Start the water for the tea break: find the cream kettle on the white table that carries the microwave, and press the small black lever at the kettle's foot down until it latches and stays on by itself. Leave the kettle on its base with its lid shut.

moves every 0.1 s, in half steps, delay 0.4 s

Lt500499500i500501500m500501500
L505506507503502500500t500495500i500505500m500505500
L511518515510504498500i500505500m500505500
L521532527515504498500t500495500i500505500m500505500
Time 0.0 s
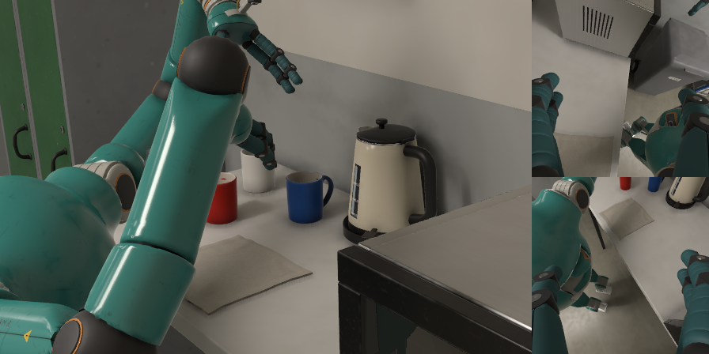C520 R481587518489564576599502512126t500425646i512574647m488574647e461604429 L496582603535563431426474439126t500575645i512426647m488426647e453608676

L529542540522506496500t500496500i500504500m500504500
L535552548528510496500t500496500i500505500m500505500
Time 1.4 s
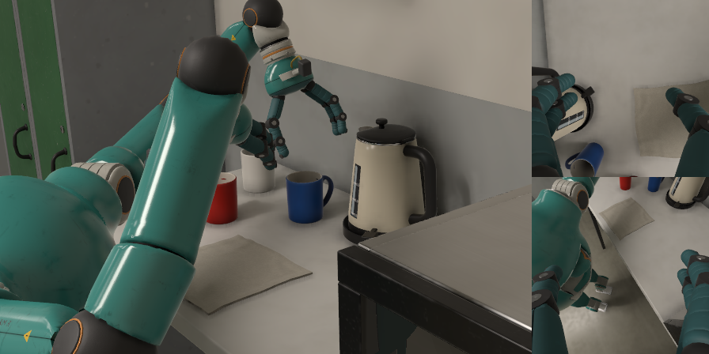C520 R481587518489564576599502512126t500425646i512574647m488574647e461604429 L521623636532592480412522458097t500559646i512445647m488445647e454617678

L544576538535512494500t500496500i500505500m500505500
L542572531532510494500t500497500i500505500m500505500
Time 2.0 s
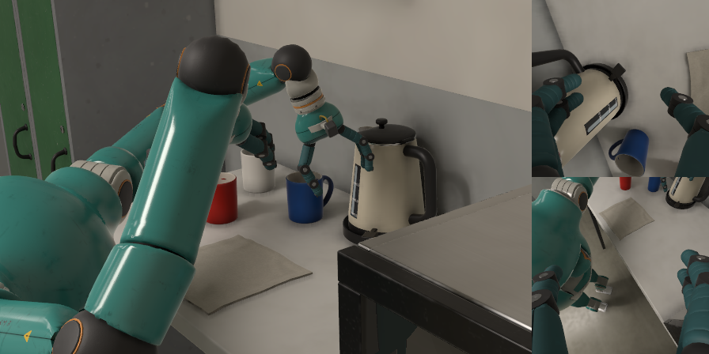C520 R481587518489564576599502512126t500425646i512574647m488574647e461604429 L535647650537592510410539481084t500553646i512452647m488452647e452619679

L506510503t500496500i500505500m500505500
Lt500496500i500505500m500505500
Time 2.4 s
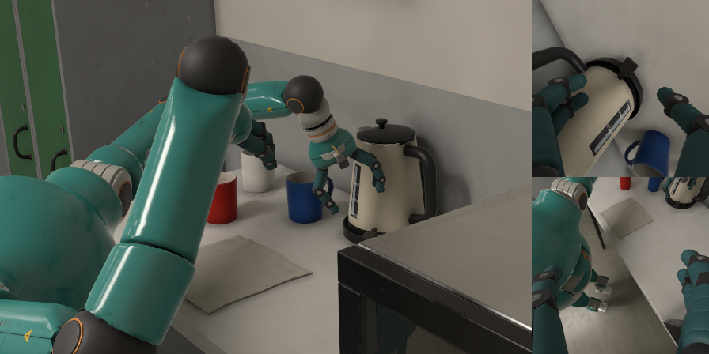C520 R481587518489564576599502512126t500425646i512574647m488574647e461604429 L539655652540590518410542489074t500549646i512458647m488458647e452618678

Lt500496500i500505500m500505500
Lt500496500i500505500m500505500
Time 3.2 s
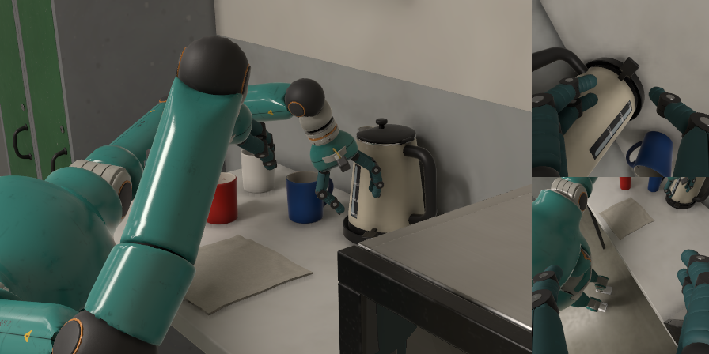C520 R481587518489564576599502512126t500425646i512574647m488574647e461604429 L539655652540590518410542489054t500539646i512468647m488468647e452618678

Lt500494500i500505500m500505500
L507510501t500494500i500505500m500505500
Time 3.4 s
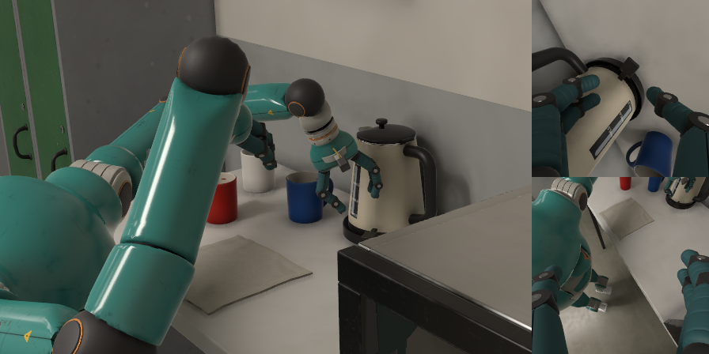C520 R481587518489564576599502512126t500425646i512574647m488574647e461604429 L539655652540590518410542489047t500536646i512472647m488472647e452618678

L517530505t500494500i500505500m500505500
L526548507t500494500i500505500m500505500e508496497
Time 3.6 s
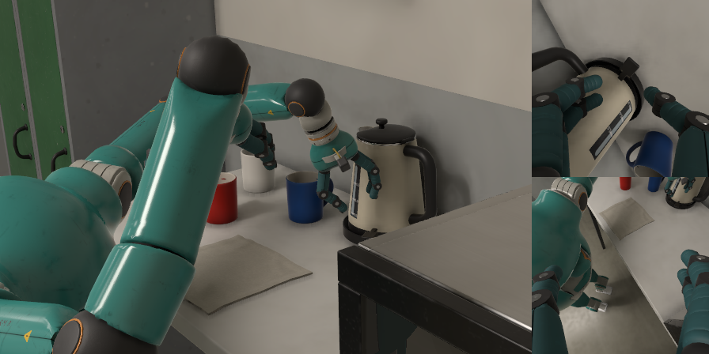C520 R481587518489564576599502512126t500425646i512574647m488574647e461604429 L539655652540590518410542489041t500533646i512475647m488474647e452618678

L527556509t500494500i500505500m500505500e511502497
L521554506t500494500i500505500m500505500e510508498
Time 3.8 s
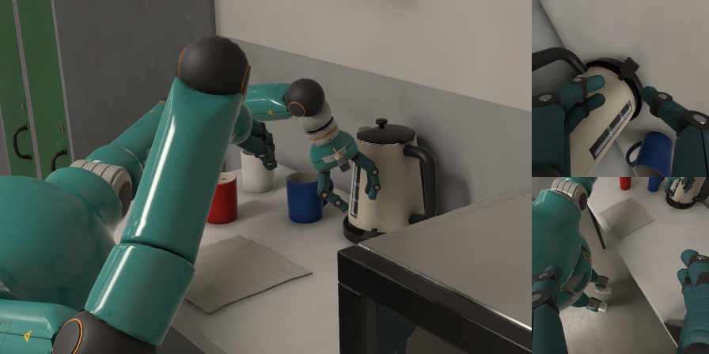C520 R481587518489564576599502512126t500425646i512574647m488574647e461604429 L539656652540590518410542489036t500530646i512477647m488477647e453617678

L513544504t500494500i500505500m500505500e508518500
L507534501t500494500i500506500m500506500e504518501
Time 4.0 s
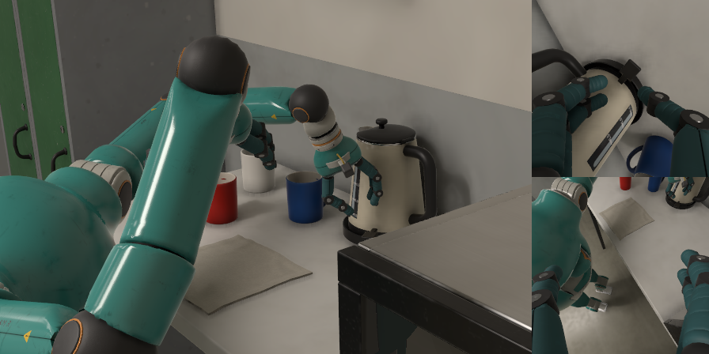C520 R481587518489564576599502512126t500425646i512574647m488574647e461604429 L542661653540590518410542489030t500526646i512479647m488479647e453617678

L503528500t500494500i500506500m500506500
L500524500t500494500i500506500m500506500
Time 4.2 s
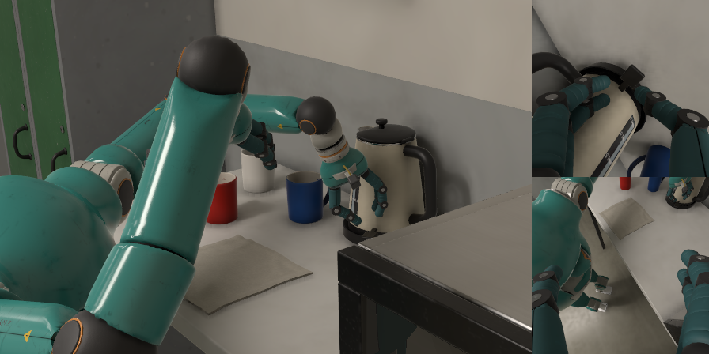C520 R481587518489564576599502512126t500425646i512574647m488574647e461604429 L544667654539590518410542489023t500523646i512482647m488482647e455617677

L500520500t500494500i500506500m500506500
L500512500t500495500i500506500m500506500
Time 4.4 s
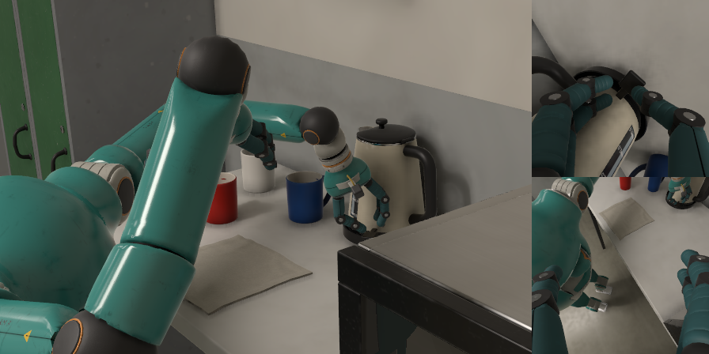C520 R481587518489564576599502512126t500425646i512574647m488574647e461604429 L545671654540590518410542489014t500518646i512486647m488486647e455619678

Lt500496501i500506500m500506500
Lt500497501
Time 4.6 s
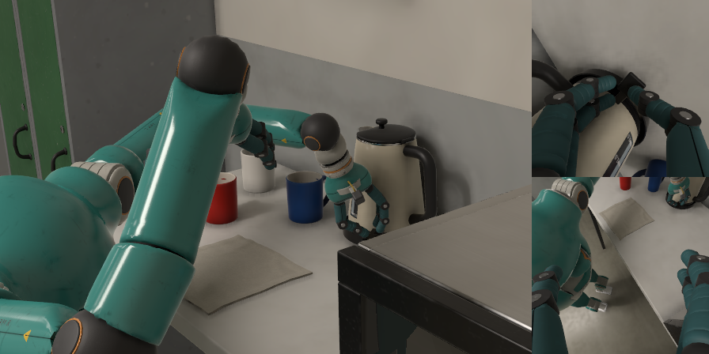C520 R481587518489564576599502512126t500425646i512574647m488574647e461604429 L545673654540590518410542489007t500513645i512490647m488490647e455620678

Lt500497501
Lt500497499i500505498m500505498
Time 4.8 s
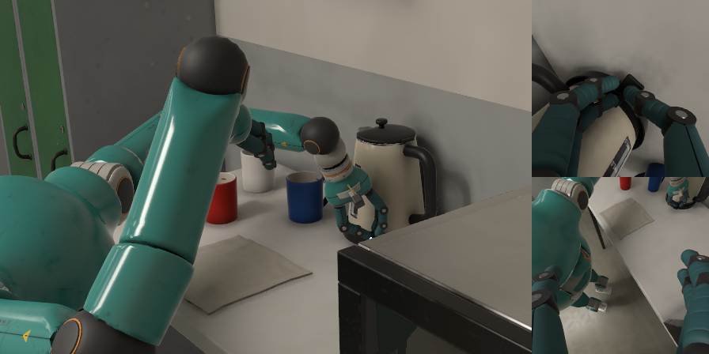C520 R481587517489564576599502512126t500425646i512574647m488574647e461604429 L545674653540590518410542489000t500510645i512492647m488492647e455621678

L500496503t500500499i500502498m500502498
L500480503t500513501i500489500m500489500
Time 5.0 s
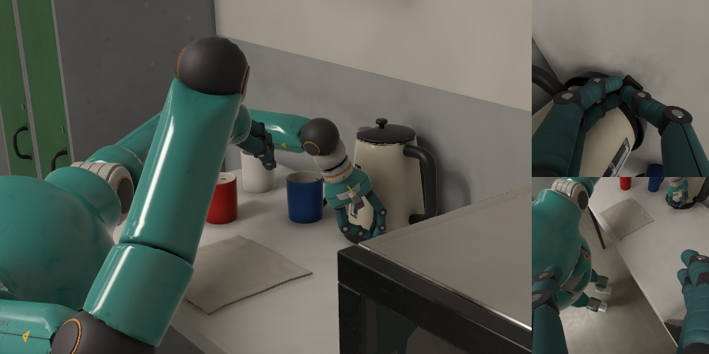C520 R481587518489564576599502512126t500425646i512574647m488574647e461604429 L545674653540590518410542489000t500506645i512495647m488495647e455621678

L496454499t500522501i500480500m500480500
L487434493t500526501i500475501m500475501
L477420487t500520500i500479500m500479500
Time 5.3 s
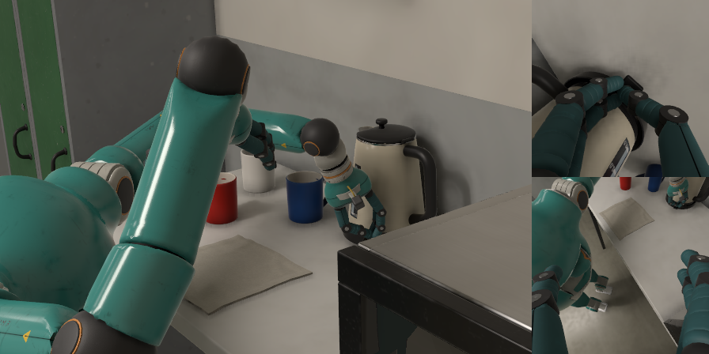C520 R481587517489564576599502512126t500425646i512574647m488574647e461604429 L545674653540590518410542489000t500505645i512496647m488496647e455621678

L465414484i500485500m500485500
L460416482
